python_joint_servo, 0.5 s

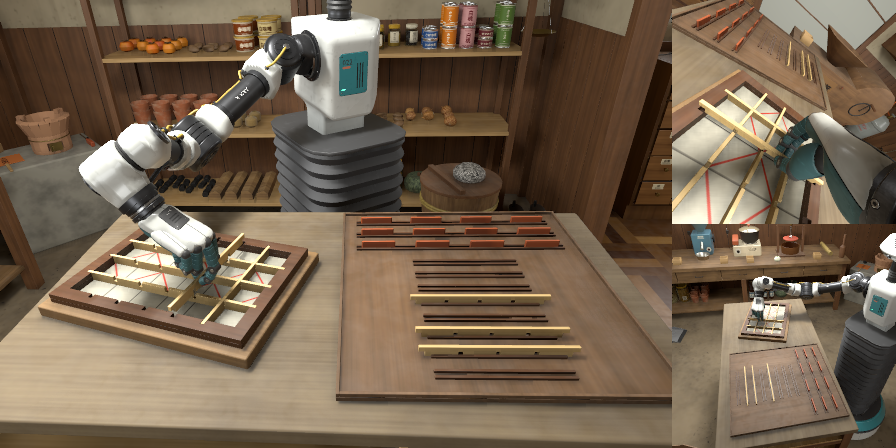R joints 42 56 67 81 -96 -56, 481 -546 60, -1 4 -100, 71 70 2, 1, tips 15 40 124, 21 56 125, 4 55 124, -9 38 59, -21 38 55. Torso joints 305. Base. Camera 1178 -642 531, -77 40 -50, 48 88 -3
arm.servo_j([0.733, 0.986, 1.163, 1.407, -1.673, -0.976])
arm.gripper.move(0.001)
arm.move_thumb(0.015, 0.040, 0.124)
arm.move_index(0.021, 0.056, 0.125)
arm.move_middle(0.004, 0.055, 0.124)
arm.move_ring(-0.009, 0.038, 0.059)
arm.move_little(-0.021, 0.038, 0.055)
torso.move(0.305)
base.move(0.000, 0.000, 0.000)

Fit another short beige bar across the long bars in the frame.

arm.servo_j([0.711, 0.979, 1.154, 1.405, -1.650, -0.994])
arm.gripper.move(0.000)
arm.move_thumb(0.017, 0.059, 0.116)
arm.move_index(0.021, 0.046, 0.121)
arm.move_middle(0.005, 0.049, 0.120)
arm.move_ring(-0.010, 0.038, 0.059)
arm.move_little(-0.020, 0.038, 0.055)
